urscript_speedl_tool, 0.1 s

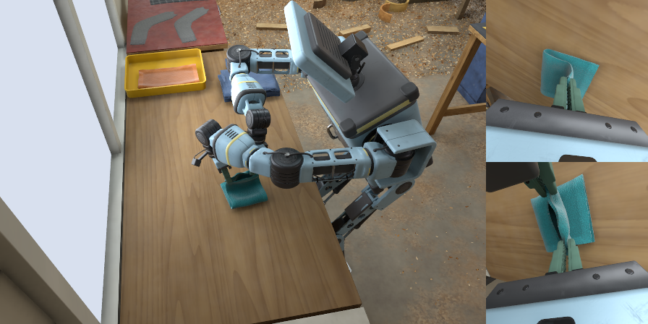R 33 1117 938, -9 93 -36, -30 32 90, 6. L -56 1117 900, 29 93 -22, -31 30 90, 4. Base. Camera 1198, 0 75 66, 100 0 0

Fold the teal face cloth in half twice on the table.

speedl(in_tool([0.003, -0.103, -0.036, -0.26, -0.03, -0.05]), a=5) # right
rq_move(244) # right
speedl(in_tool([-0.015, -0.111, -0.044, -0.34, 0.00, 0.11]), a=5) # left
rq_move(249) # left
set_base([0.000, 0.000, 0.00])
